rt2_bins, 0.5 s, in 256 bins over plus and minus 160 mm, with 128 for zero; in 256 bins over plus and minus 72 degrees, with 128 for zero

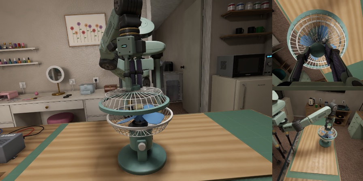R 793 0 287, 0 -1 -100, -93 36 0, 45. Base. Camera 1278 48 366, -98 -8 -21, -7 100 -6

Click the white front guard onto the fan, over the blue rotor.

0 128 139 112 128 128 128 195 128 128 128
